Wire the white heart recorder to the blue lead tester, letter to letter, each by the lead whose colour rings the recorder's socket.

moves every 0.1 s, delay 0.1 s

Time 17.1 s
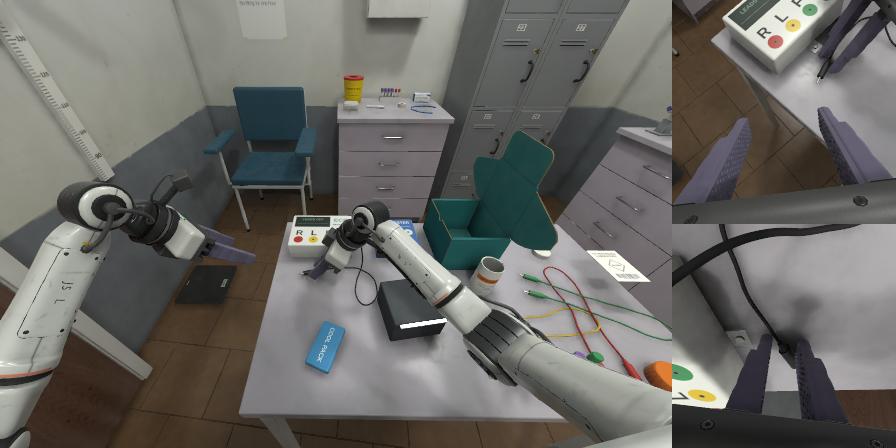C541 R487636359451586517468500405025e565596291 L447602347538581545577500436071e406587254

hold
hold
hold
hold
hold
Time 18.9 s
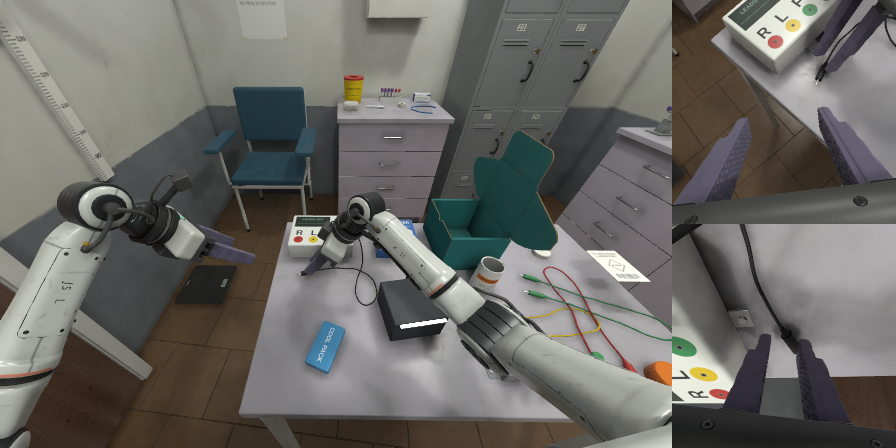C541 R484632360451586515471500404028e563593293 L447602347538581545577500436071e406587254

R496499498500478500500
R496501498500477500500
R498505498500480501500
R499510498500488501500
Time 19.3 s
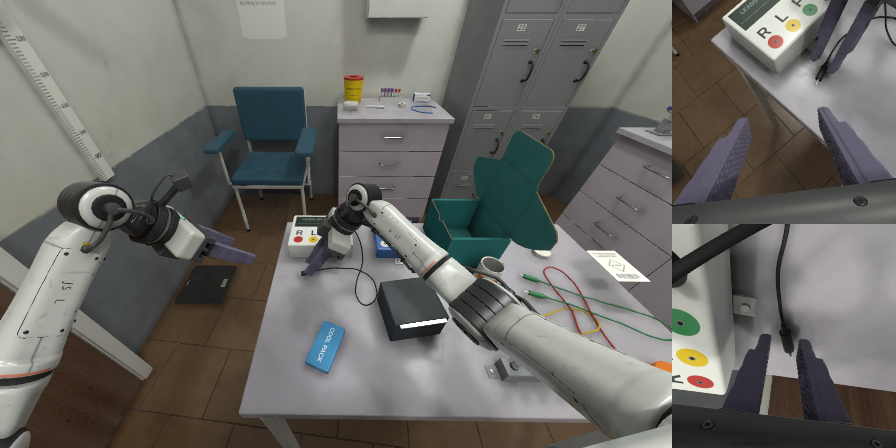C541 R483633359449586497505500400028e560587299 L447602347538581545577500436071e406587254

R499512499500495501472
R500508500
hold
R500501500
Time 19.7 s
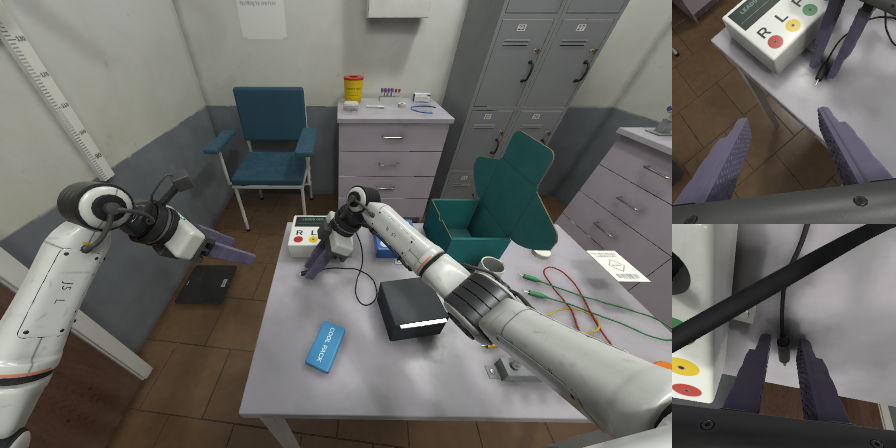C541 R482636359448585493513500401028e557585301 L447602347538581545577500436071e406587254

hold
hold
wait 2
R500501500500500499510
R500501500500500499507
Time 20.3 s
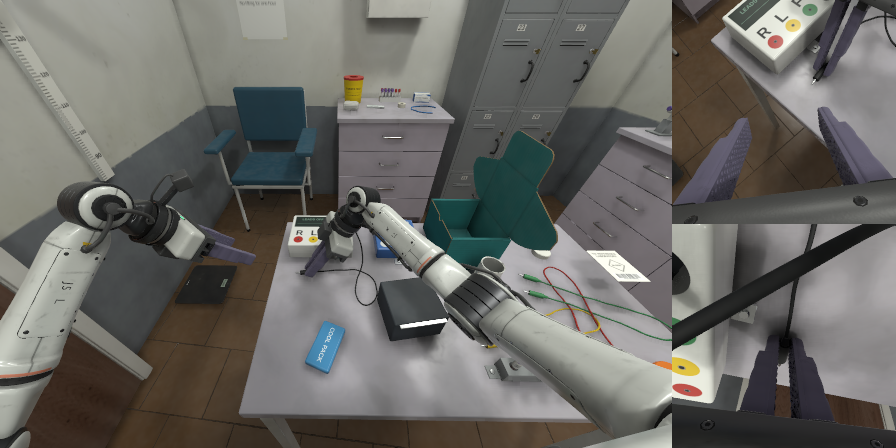C541 R482636359448585493512500401012e558585300 L447602347538581545577500436071e406587254

R500501500500500500500
hold
hold
R500500500
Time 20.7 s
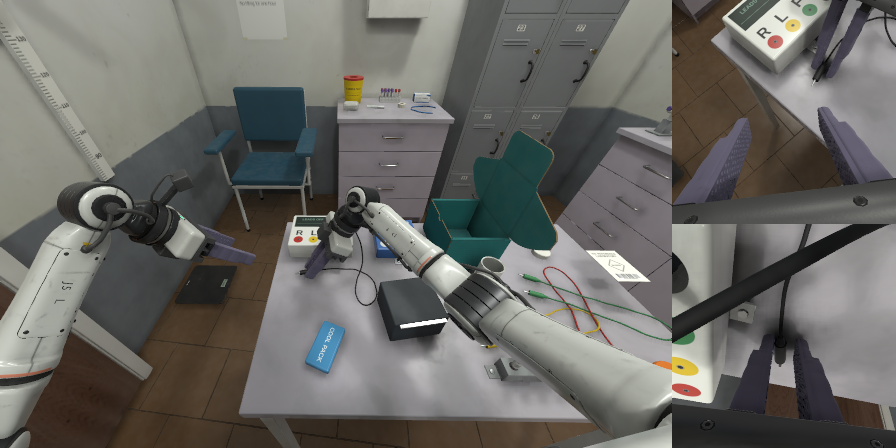C541 R482636359449586493513500401019e557585300 L447602347538581546577500436071e406587254

R500499500
hold
hold
hold
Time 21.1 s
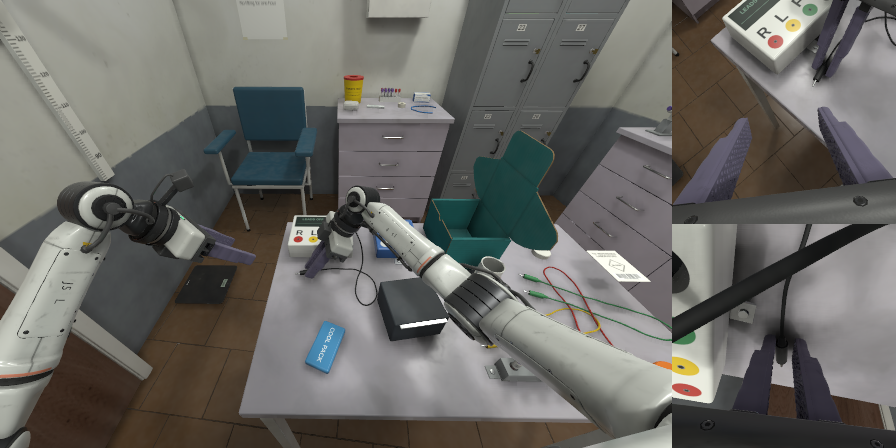C541 R482636359449586493512500401019e558585300 L447602347538581545577500436071e406587254

R497501500
R494502500500500500481
R495501499
hold
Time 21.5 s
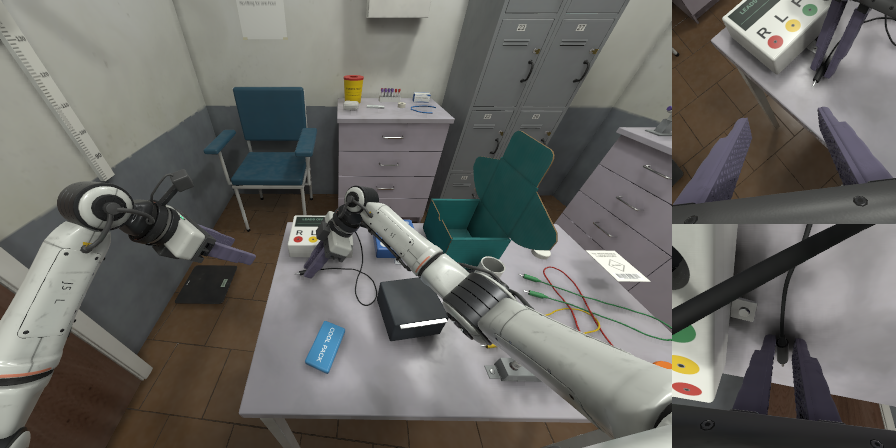C541 R481636359449586493512500401019e557585301 L447602347538581546577500436071e406587254

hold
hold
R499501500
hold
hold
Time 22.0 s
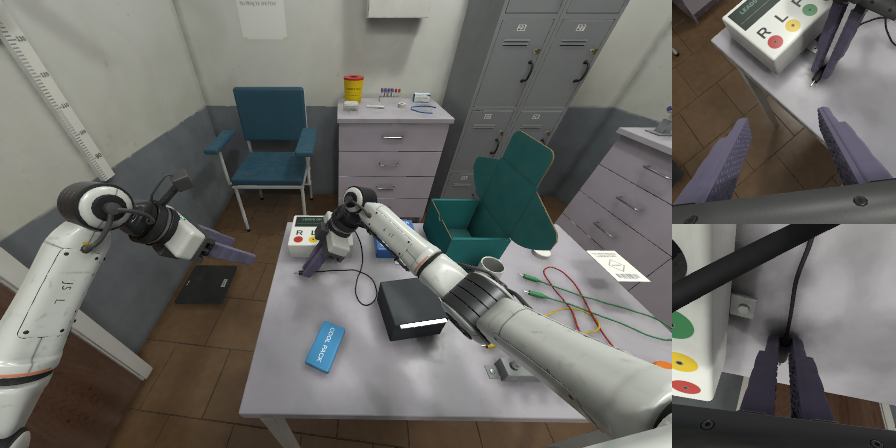C541 R481636359449586493512500401012e556585301 L447602347538581546577500436071e406587254

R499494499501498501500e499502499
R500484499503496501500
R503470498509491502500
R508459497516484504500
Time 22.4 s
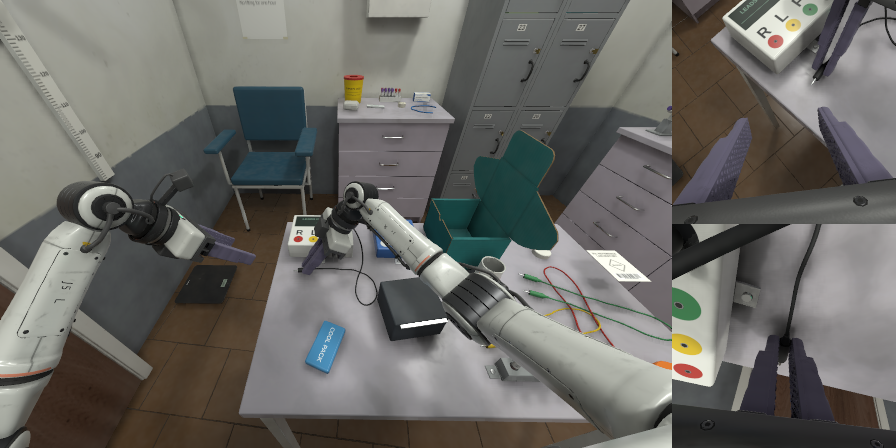C541 R481631358448585495517504402012e557585300 L447602347538581545577500436071e406587254

R517459497523479504500
R526464500528476504500
R535470504530476501500
R542474509532478498500e545500488
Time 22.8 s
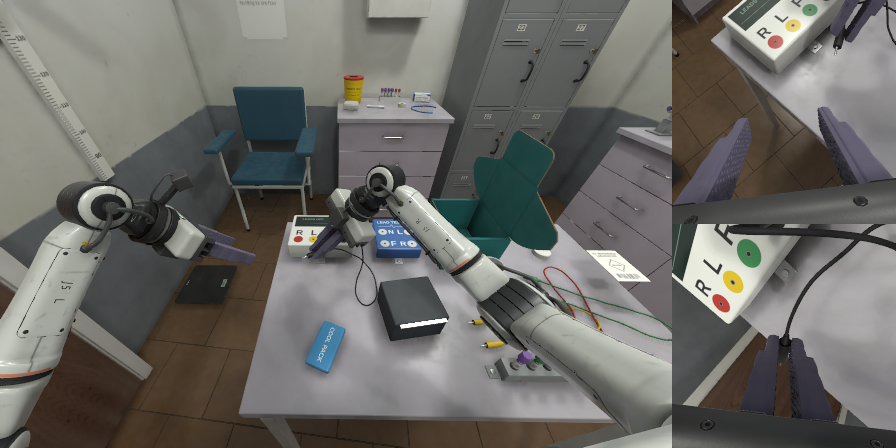C541 R490614358444582509546541421012e571586299 L447602347538581545577500436071e406587254

R544480512533479495500e544499485
R542486515533481492500
R538490518533483488500
R535494521533485485500
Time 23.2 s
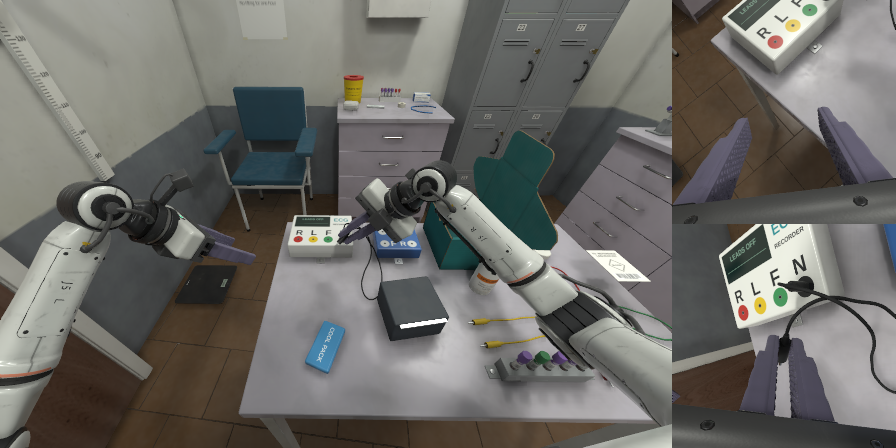C541 R509606363446577533570564467012e591586292 L447602347538581545577500436071e406587254

R534498527532487482500
R535501533530488480500
R536504537529489478500
R536509539529490477500
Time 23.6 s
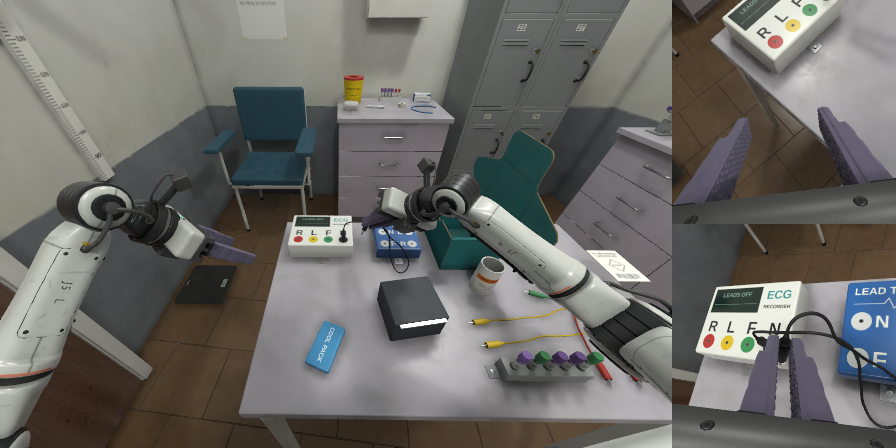C541 R525605376457569559589545511012e603582287 L447602347538581545577500436071e406587254

R532516535527491478500
R526521529523493480500
R515520518517496486500
R506516507510498492500
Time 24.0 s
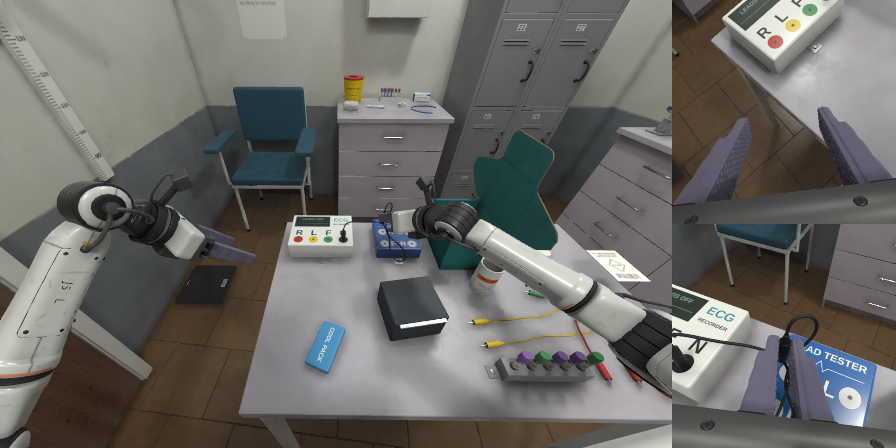C541 R537612390469555578594506533012e608582282 L447602347538581545577500436071e406587254

R502510501
hold
R500501500500500500500
hold
R500500500
hold
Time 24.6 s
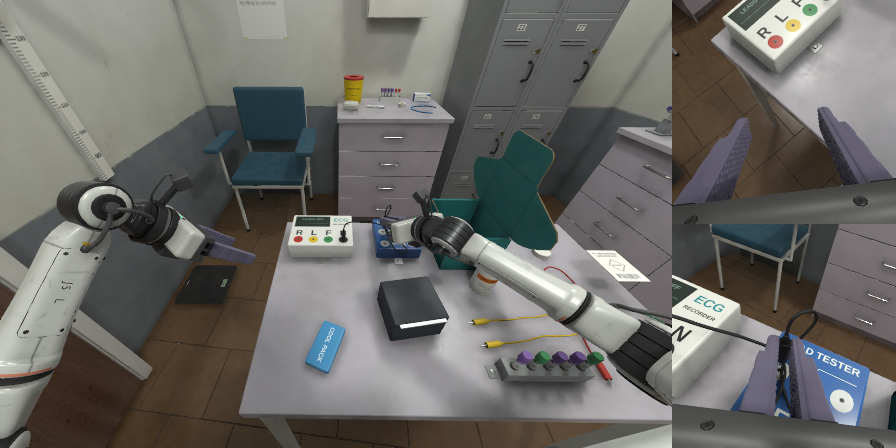C541 R538616391470551581594500535012e608584280 L447602347538581545577500436071e406587254

R500502500
R501506500499500500500
R501508500
R500507500
R500506500
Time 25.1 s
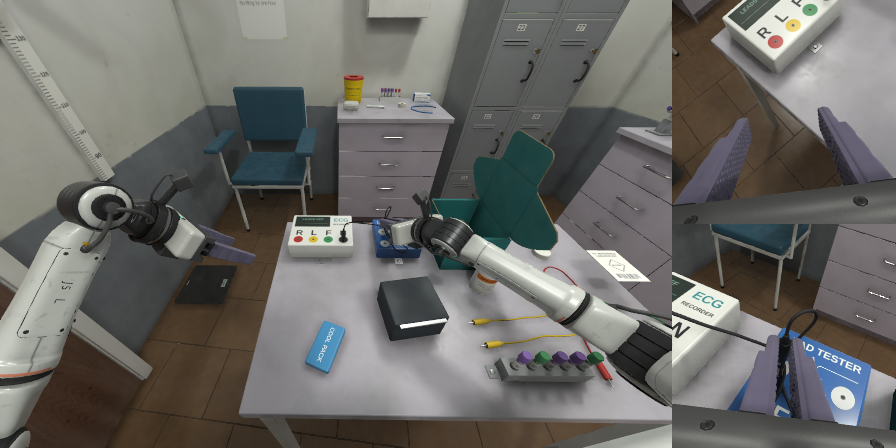C541 R539617391470552580594500535012e607585280 L447602347538581545577500436071e406587254

R500507500
hold
hold
R501503499
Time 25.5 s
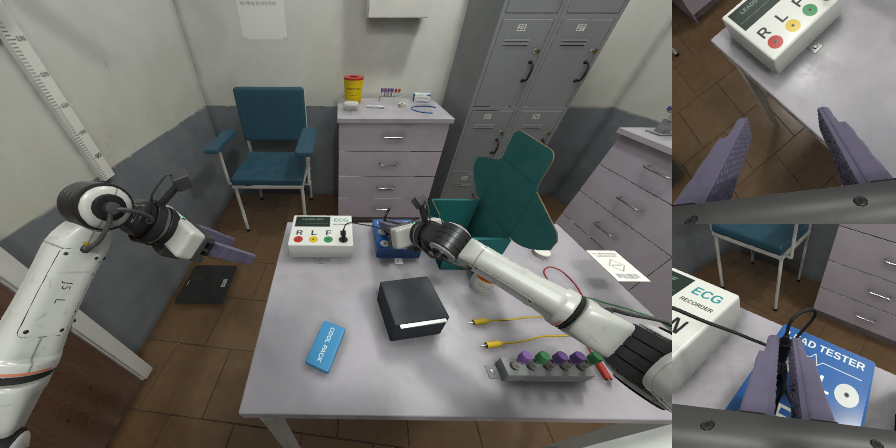C541 R538620391470551580594500535012e607586279 L447602347538581546577500436071e406587254

R501505500
R500508500
R500512500
R501516500497500499500
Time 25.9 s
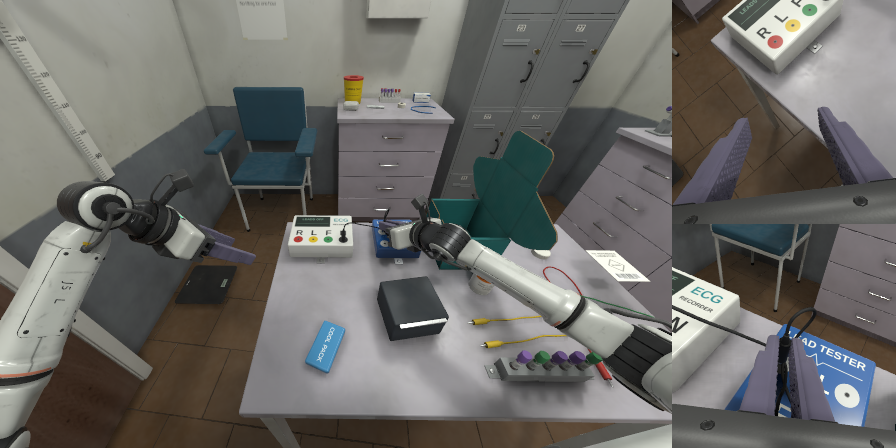C541 R538621392470551581594500535012e607586280 L447602347538581546577500436071e406587254

R501516499496500498500
R501520499496501498500
R501522499
R502521498495500498500 L500501502499500500500
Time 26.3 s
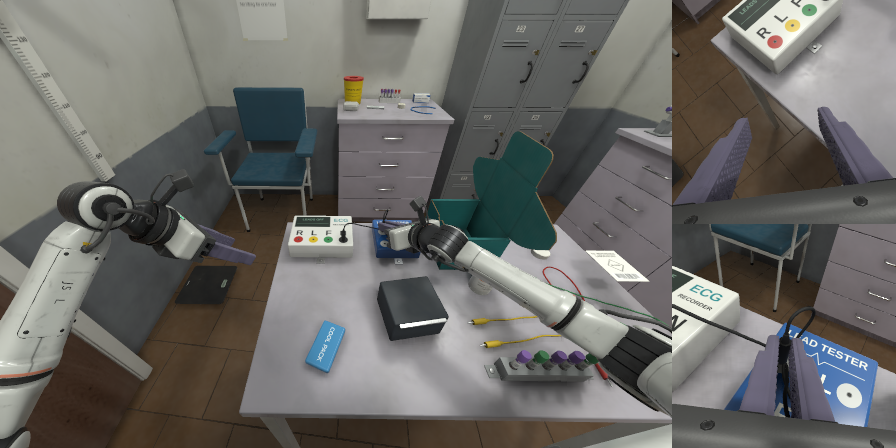C540 R538621393470550581594500535012e606587280 L448602347538580546577500436071e406587255

R502521498494500498500
hold
hold
R502518498
R502514498495501499500
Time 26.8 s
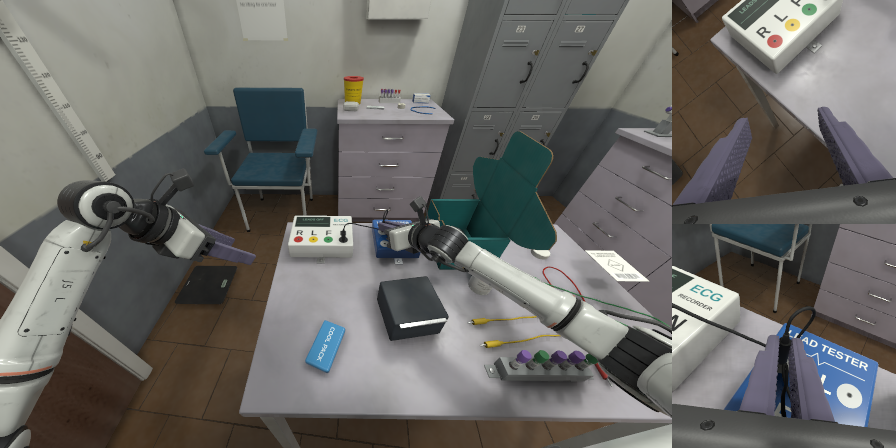C540 R538621393470550581594500535012e606587280 L447602347538581545577500436071e406587255

R501508499499501500500
R501502499502500501500
R501501500502500501500
R501500500
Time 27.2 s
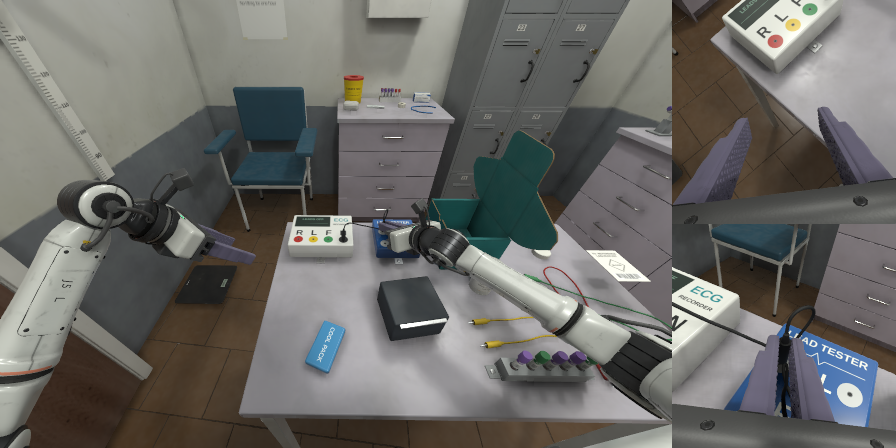C541 R538621392469548582594500535012e606588278 L447602347538581545577500436071e406587255

hold
hold
R500503500
R500506500499500499500
R501510500497500499500
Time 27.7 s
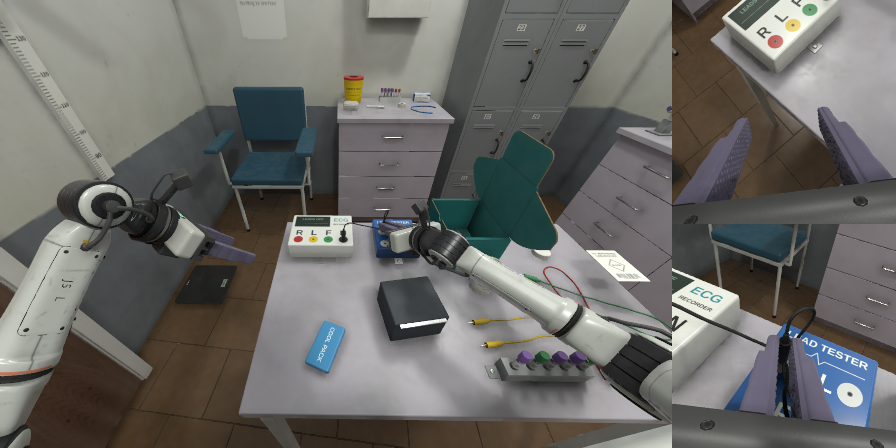C541 R538621392469548582594500535012e606588278 L447602347538581545577500436071e406587255

R501514500496500499500
R501518500
R501521499496501498500e497500503
R501521499e498499503
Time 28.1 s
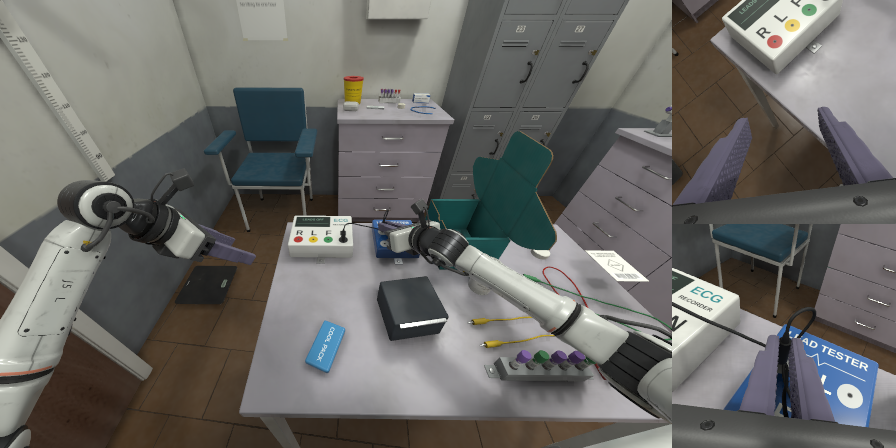C540 R538622393469548582594500535012e605588279 L447602347538581545577500436071e406587255

hold
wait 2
R501518499
R501514499496500499500
R499508498500500501500e492515490
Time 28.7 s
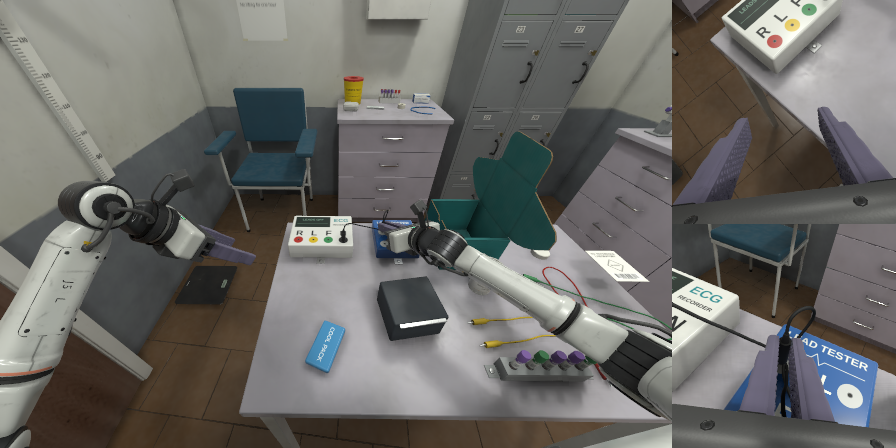C540 R538622393470548583594499535012e606588279 L447602347538581545577500436071e406587255

R498502498506500503500e475538472
R501501498506500503500e473536472
L500500500
R501501500
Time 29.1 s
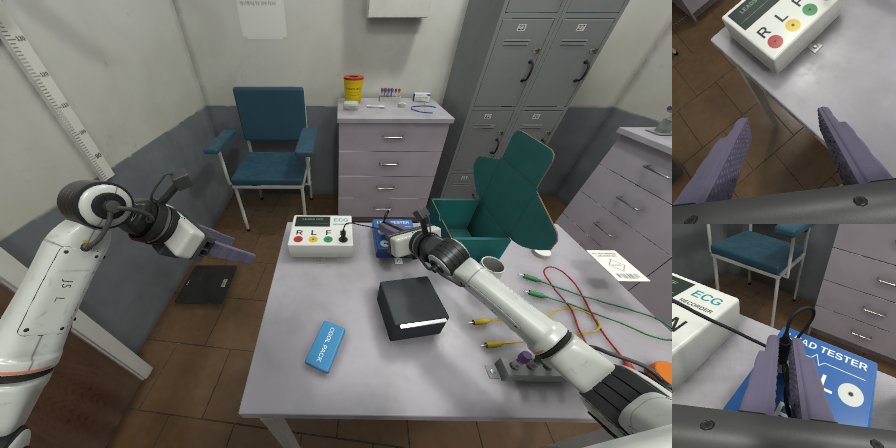C541 R538621391469542585594500535012e598599270 L447602347538581545577500436071e406587254

hold
hold
R501503500
R500505500499500499500
R500509500497500499500
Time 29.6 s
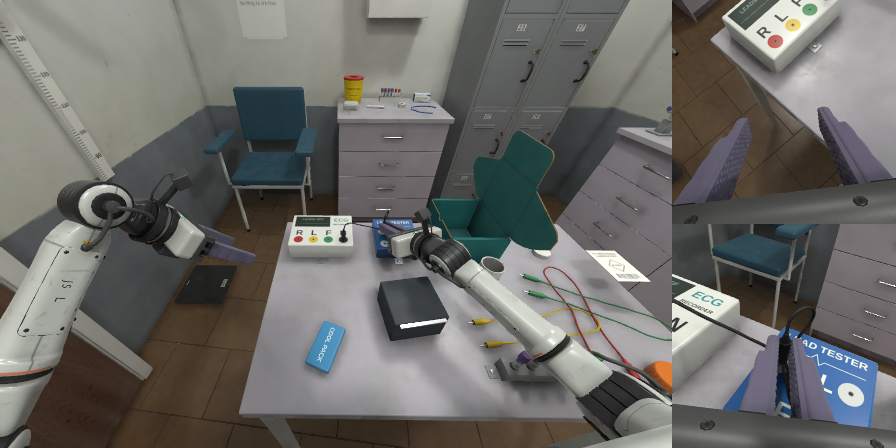C541 R538621391468541586594500535012e598599269 L447602347538581545577500436071e406587255

R500513500496501499500
R501517500496501498500
R501521500496500498500
R501522499
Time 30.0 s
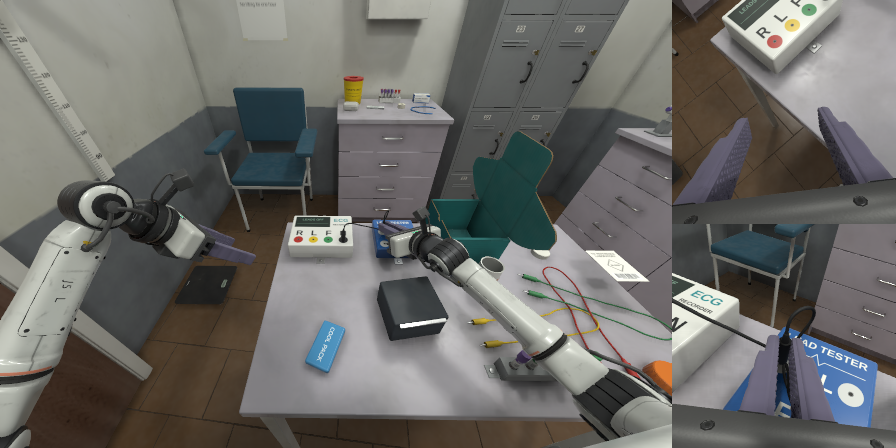C540 R538622392469542585594500535012e597599271 L448602347538581545577500436071e406587255

R501522499
hold
hold
R501518499
R501514499
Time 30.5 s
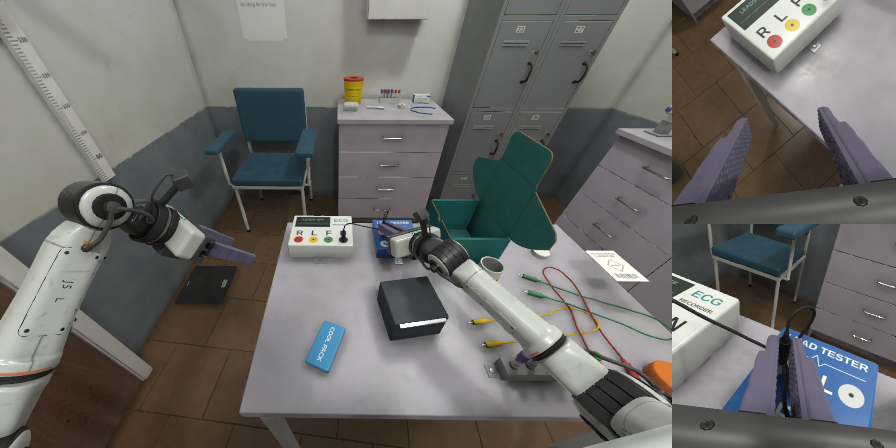C540 R538622393468541586594499535012e597599271 L447602347538581545577500436071e406587255

R501508498500500501500
R501502498505500502500e488513485
R501501499503501502500
hold
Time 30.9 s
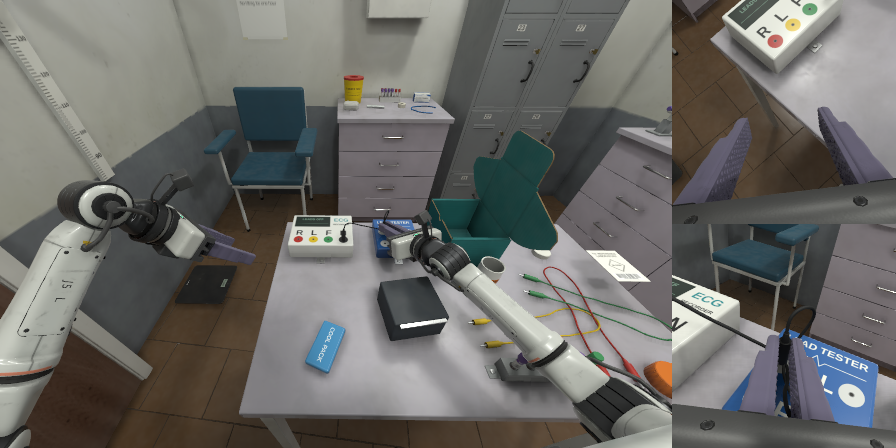C541 R538621391468537587594500535012e595602267 L447602347538581545577500436071e406587254

R500501500500500500500
hold
hold
R500501500499500500510
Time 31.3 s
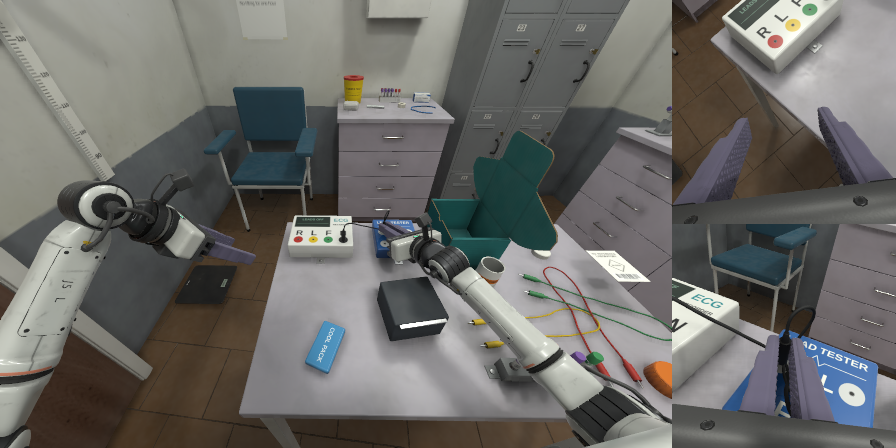C541 R538622391468536588594500535012e594603266 L447602347538581545577500436071e406587254

R500501500499500500508
hold
hold
hold
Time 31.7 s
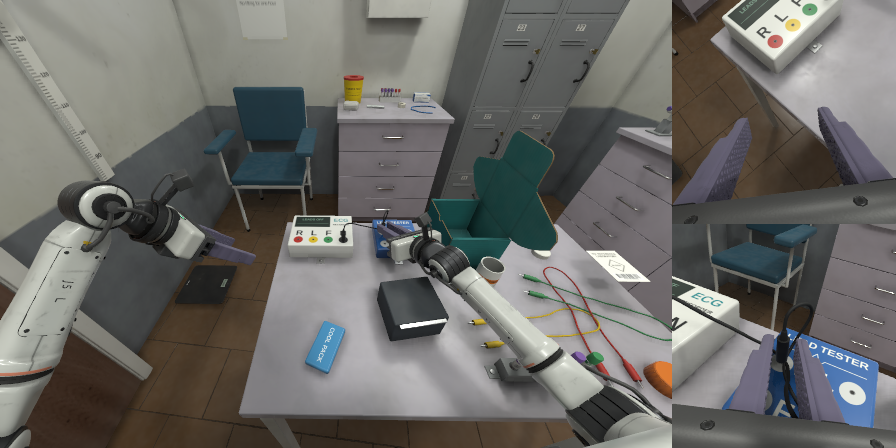C541 R538622391468537587594500535022e594603266 L447602347538581545577500436071e406587254

hold
hold
hold
R500496501e497502500
R500492502e495503500
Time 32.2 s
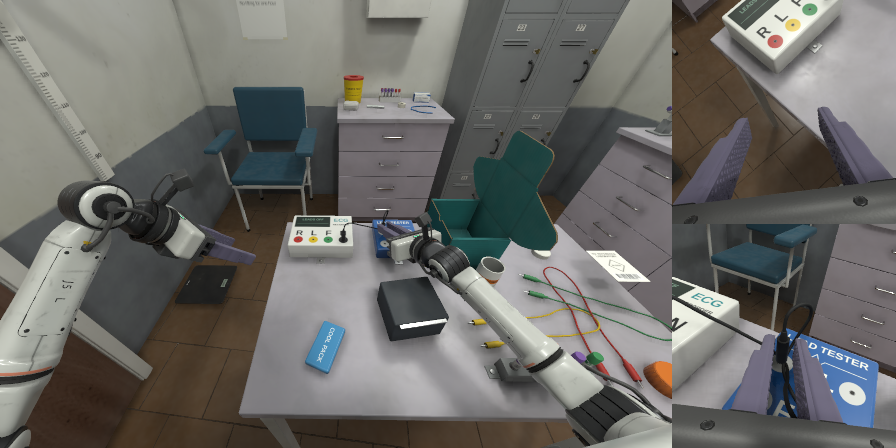C541 R538622391468537587594500535020e594603266 L447602347538581545577500436071e406587254

R499489502e495502502
R499488502e496501503
R499491502
R500496501
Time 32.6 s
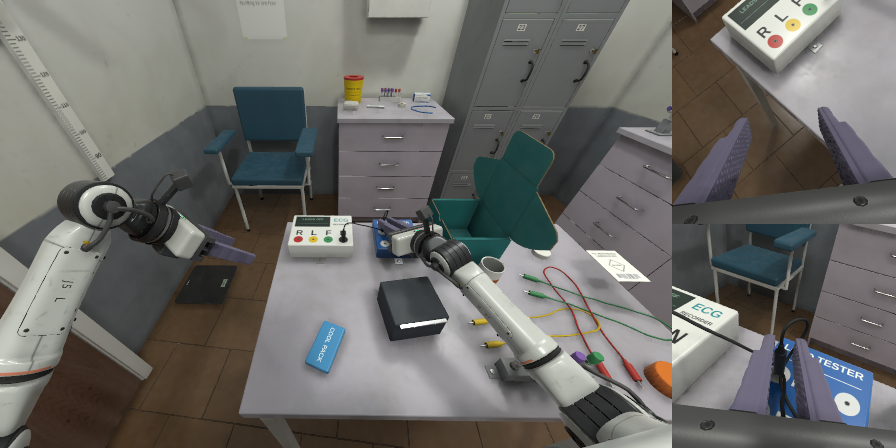C541 R538617392468537587594500535020e592604267 L447602347538581545577500436071e406587254

R500498500
hold
hold
hold
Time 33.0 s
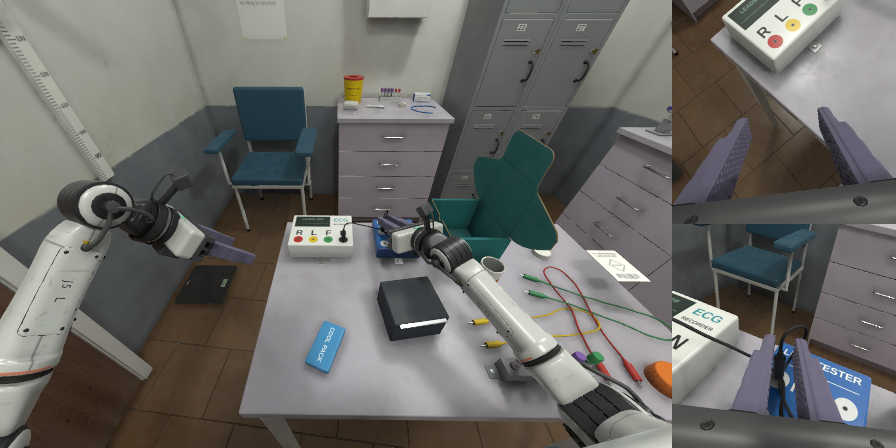C541 R538616392468537587594500535020e592603267 L447602347538581545577500436071e406587254

R500500500500500500480
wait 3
R500501500
hold
hold
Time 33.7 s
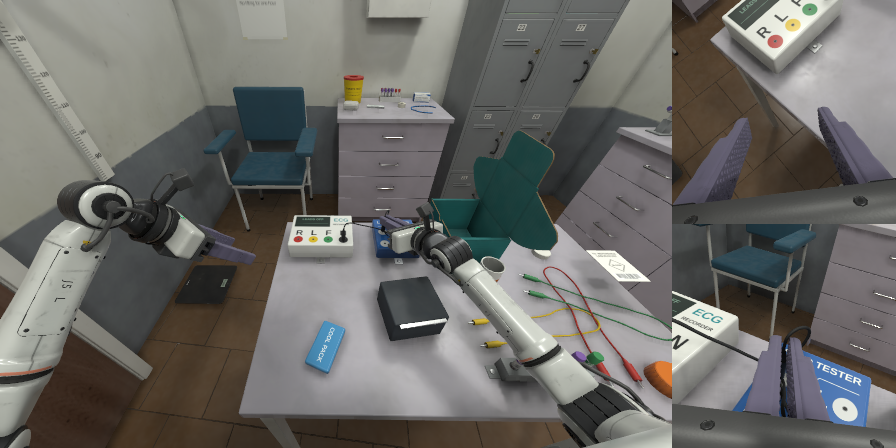C541 R538616392468537587594500535007e592603267 L447602347538581545577500436071e406587254

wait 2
R500501499
R501501498
R501504498
R501508499499500499500
R501511500498500499500
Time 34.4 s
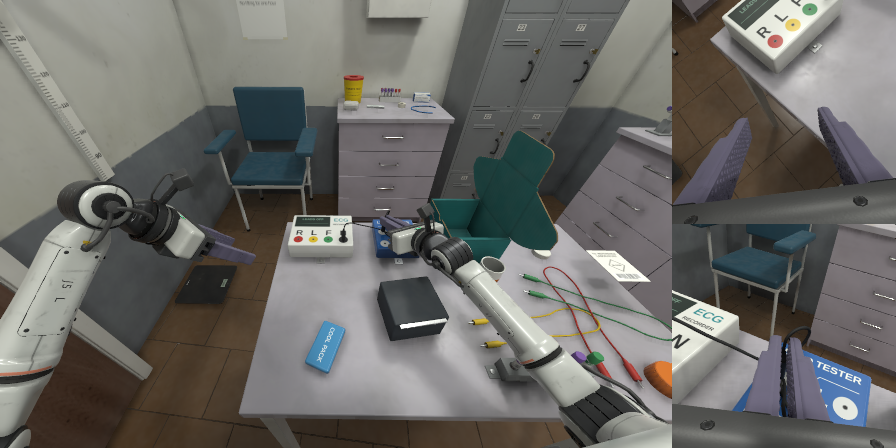C541 R538616392468536588594500535007e592604266 L447602347538581545577500436071e406587255

R501515500497500499500
R501518499496500498500
R501521499495500498500
R501522499
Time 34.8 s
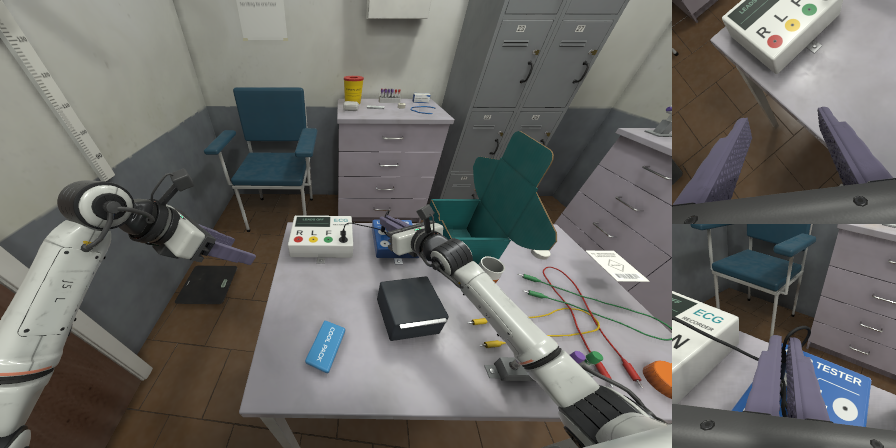C540 R538616393467535588594500535007e592604267 L447602347538581545577500436071e406587255

hold
hold
R501516498
R501511498496501499500
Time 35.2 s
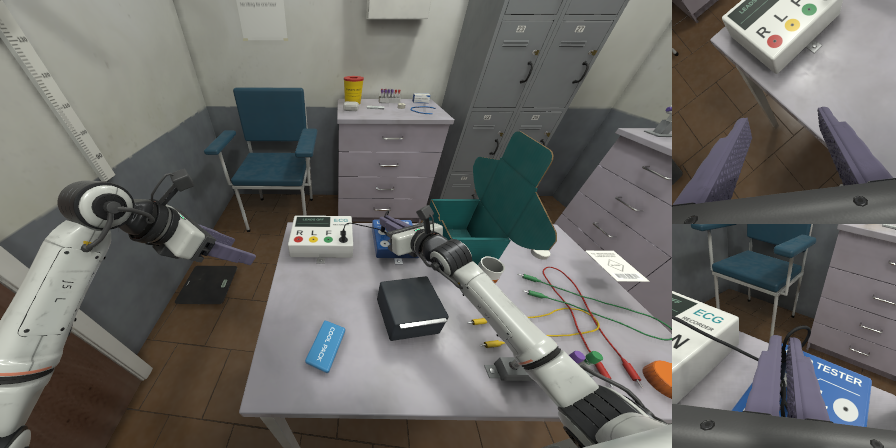C540 R538616393467534588594500535007e592604267 L447602347538581545577500436071e406587255

R501506499
R501502499498500500500
R501501499
hold
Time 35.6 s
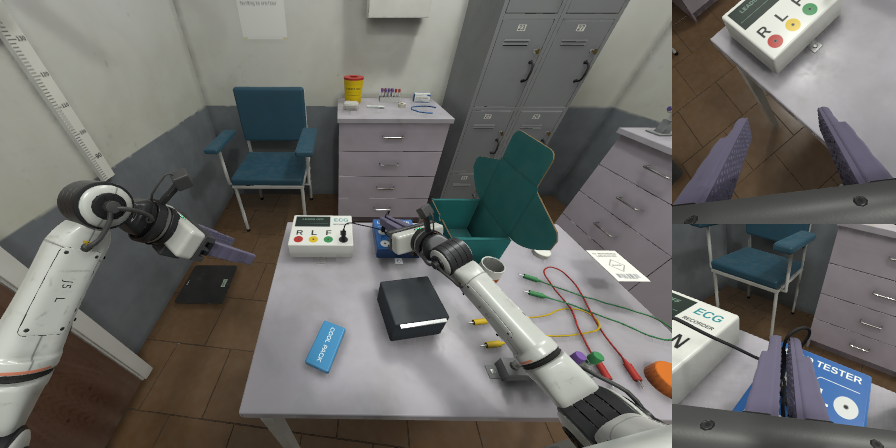C541 R538616392468536587594500535007e592604266 L447602347538581545577500436071e406587254

R501501500
hold
hold
R500500501
R500501502
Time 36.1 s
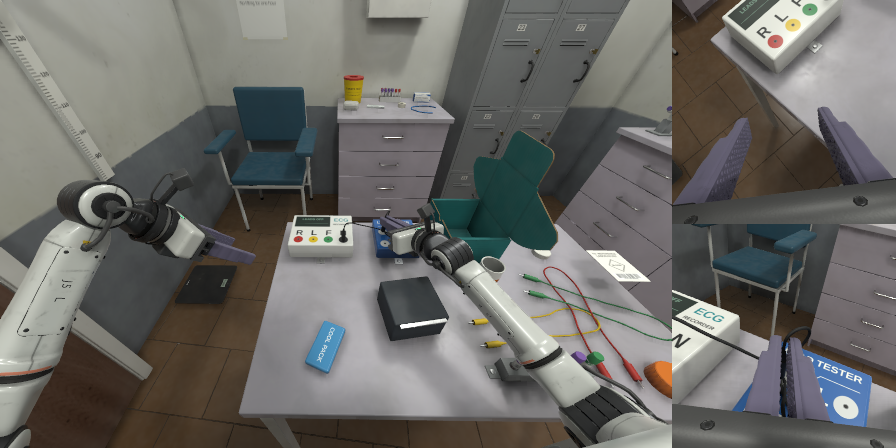C541 R538616392467536587594501535007e592604266 L447602347538581545577500436071e406587255

R500504502500500499500
R500507501499500499500
R500511500
R501514500497500499500
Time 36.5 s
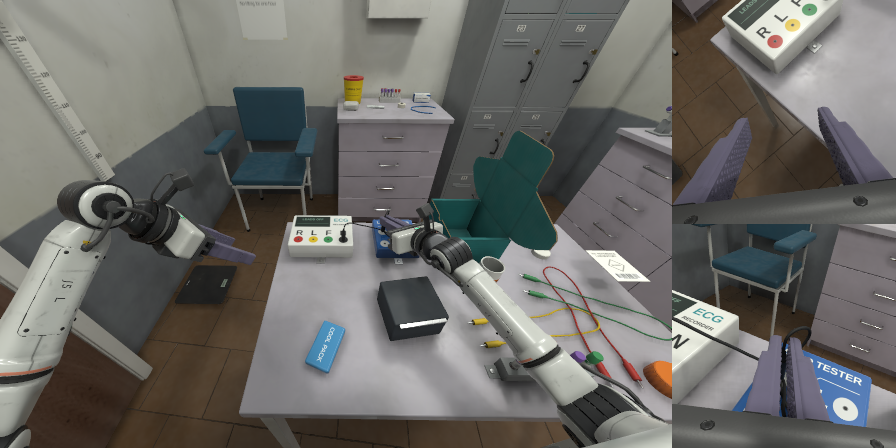C541 R538616393467536587594500535007e592604267 L447602347538581545577500436071e406587255

R501518500
R501521500
R501521499495501498500
hold
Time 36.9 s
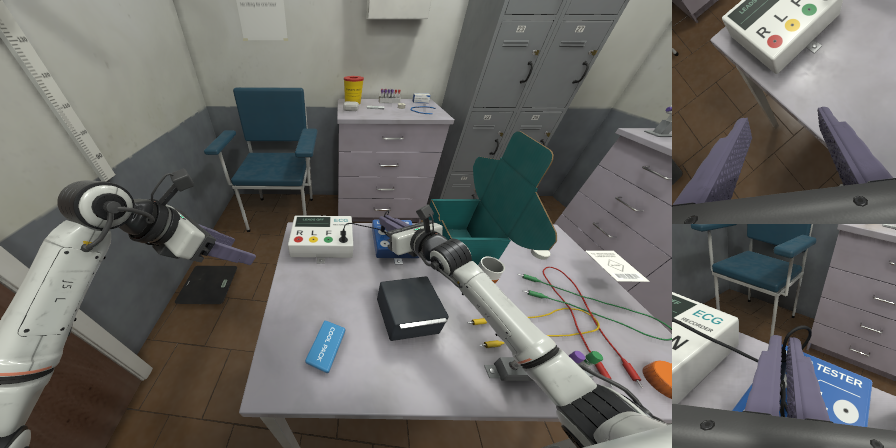C540 R538616393467534588594500535007e592604267 L448602347538581545577500436071e406587255

R501521498
hold
R501520498
R501516498495500499500
R501511498496500499500
R501506498497500499500
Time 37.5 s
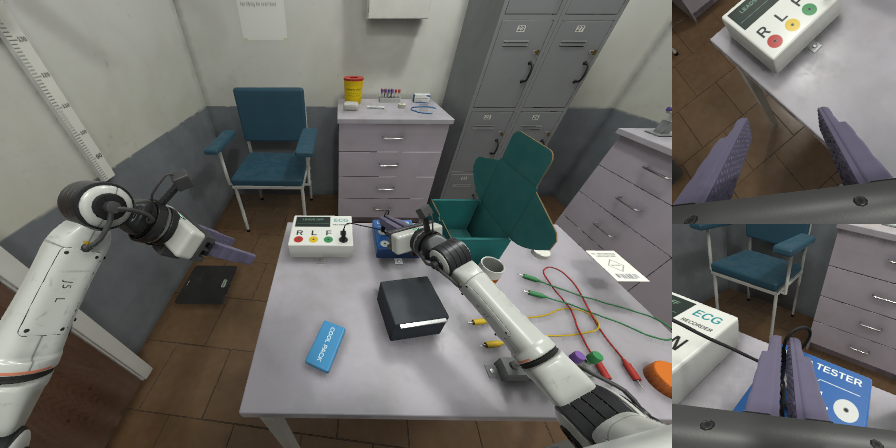C540 R538616393467535588594500535007e591604267 L447602347538581545577500436071e406587255

R501502499498500499500
R501501499
hold
hold
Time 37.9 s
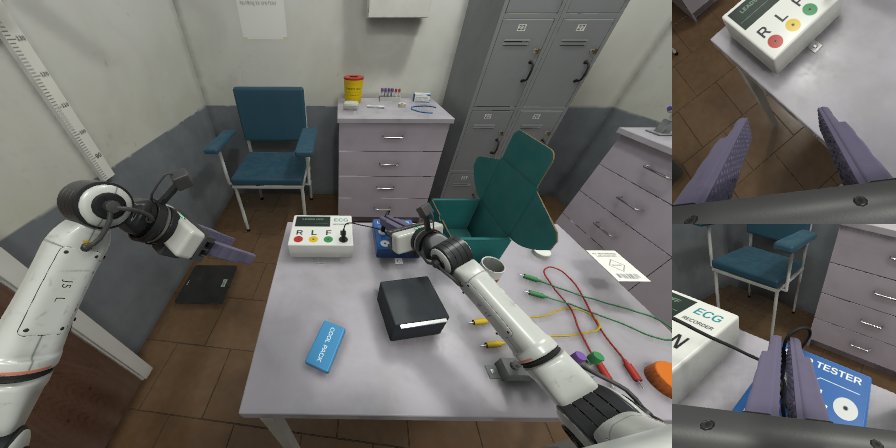C541 R538616392468537587594500535007e592604267 L447602347538581545577500436071e406587254

R501500498
R502501497
R501504498
R501507498
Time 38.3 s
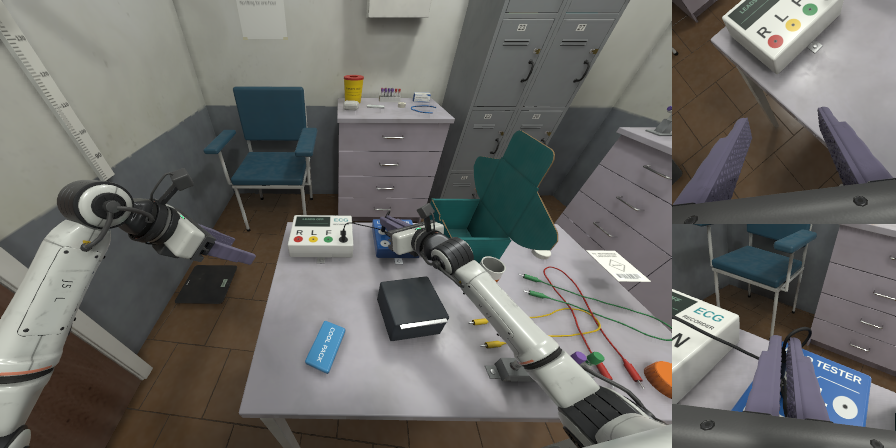C541 R538616392468536587594500535007e592604266 L447602347538581545577500436071e406587254

R501511498498500499500
R501514498496500499500
R501518498
R501521498495500498500
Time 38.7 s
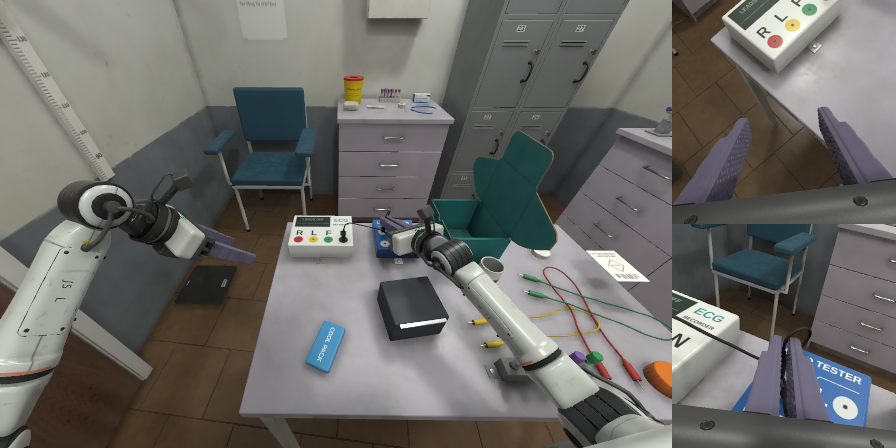C540 R538616392467535588594500535007e592604266 L448602347538581545577500436071e406587255

hold
hold
R501516498495501499500
R501511498496501499500
R501506498497500499500
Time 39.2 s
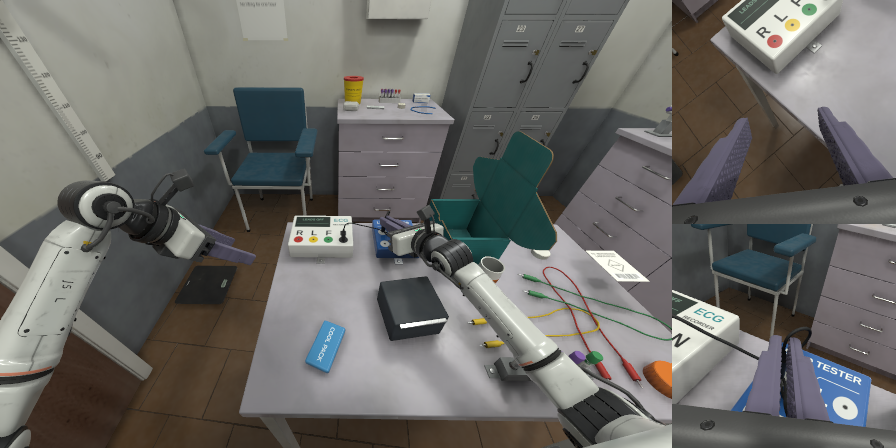C540 R538616392467535588594500535007e592604266 L448602347538581545577500436071e406587255

R501502498498500499500e505497501
R501501498
R501501498499500500500
hold
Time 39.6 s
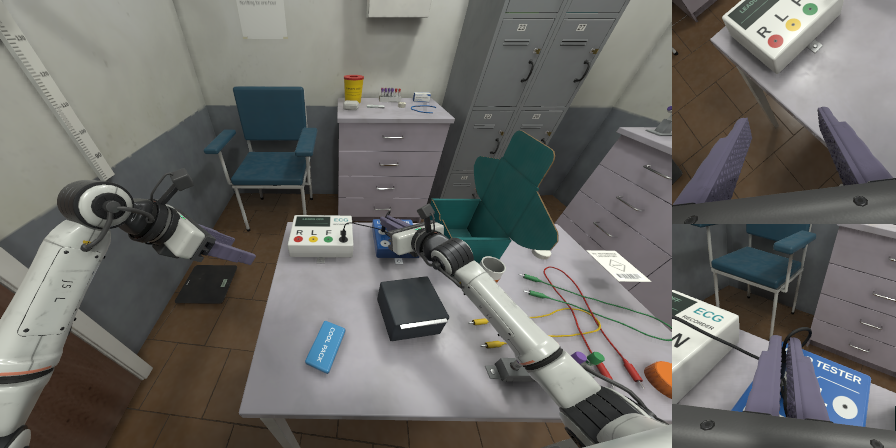C541 R538616392468536587594500535007e592604266 L447602347538581545577500436071e406587254

hold
R500500501
R499501504
R499504504
R499507502499500499500
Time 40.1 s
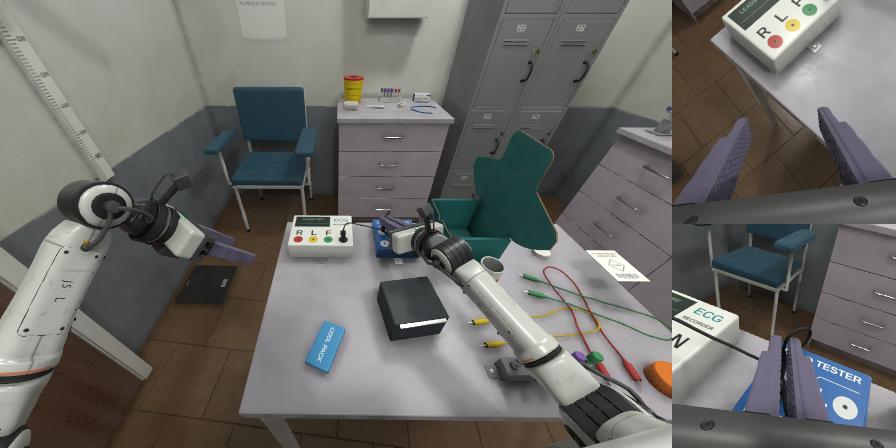C541 R538616392468537587594500535007e592603267 L447602347538581545577500436071e406587255

R500511500
R500515500497500499500
R500518500
R500521500
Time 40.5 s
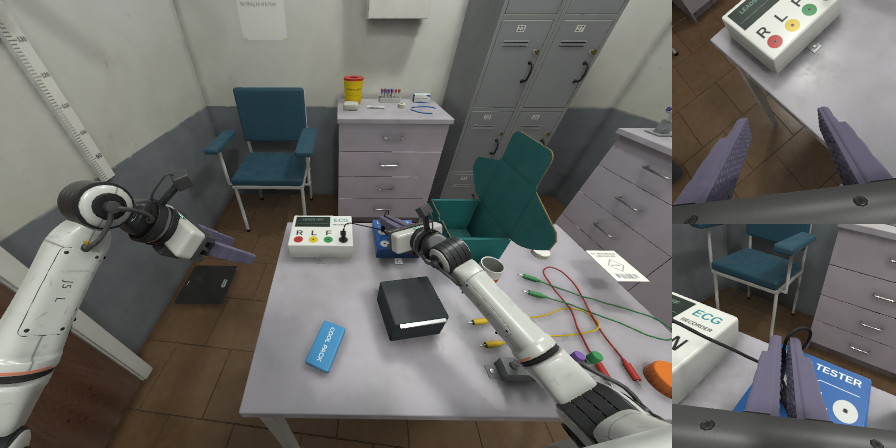C540 R538616393467536588594500535007e592604268 L447602347538581545577500436071e406587255

R500522500495500498500
hold
hold
R500516500496500499500
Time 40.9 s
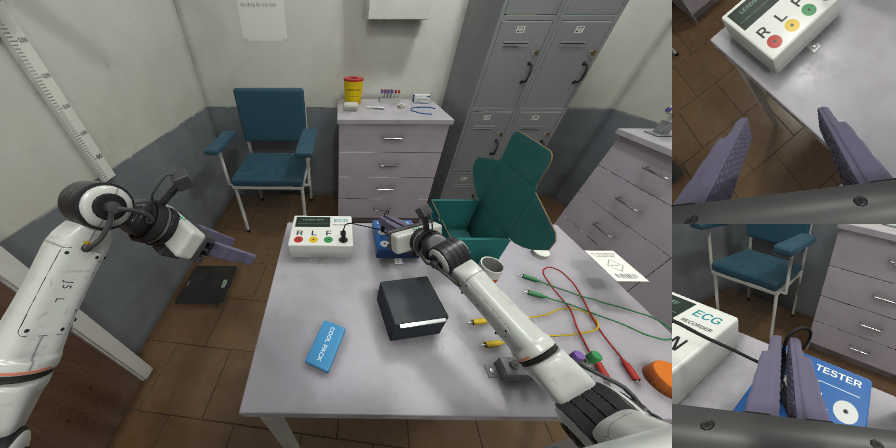C540 R538616394467535588594500535007e592604268 L447602347538581545577500436071e406587255

R500511500
R500506500497500499500
R500502500499500500500
R500501500
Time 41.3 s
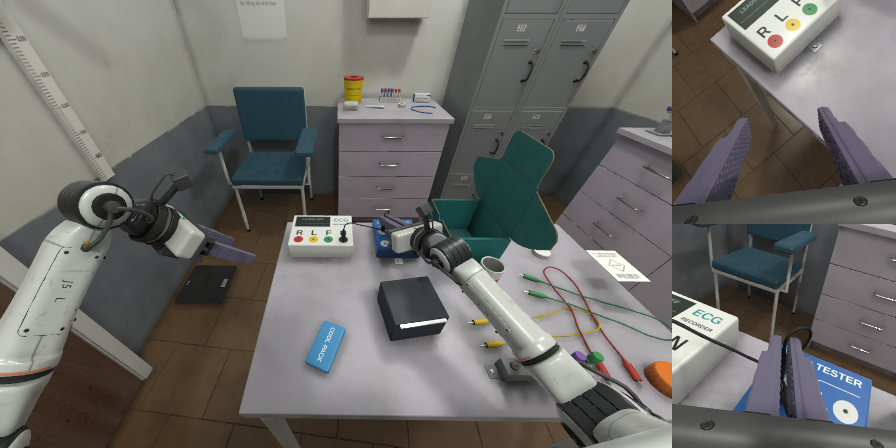C541 R538616393467536587594500535007e592603267 L447602347538581545577500436071e406587255

hold
hold
R500501500499500500513
hold
hold
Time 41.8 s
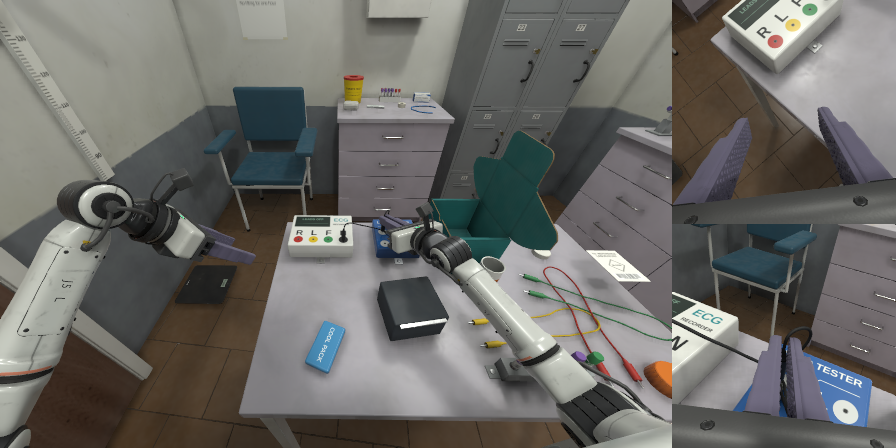C541 R538616393467536587594500535007e592603267 L447602347538581545577500436071e406587254

hold
R500499500
hold
R500501500500500499500
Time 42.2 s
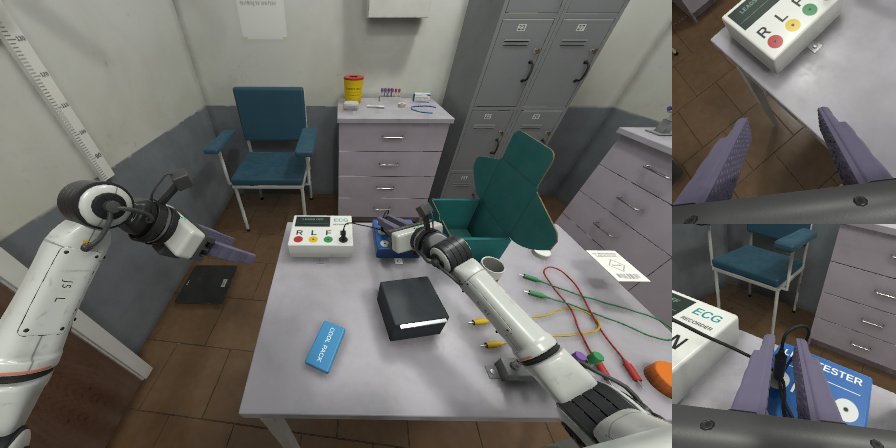C541 R538616393467537587594500535020e592603267 L447602347538581545577500436071e406587254

R500504499498500499500
R500509498494500498500
R501513497491500497500
R502513497491500496500
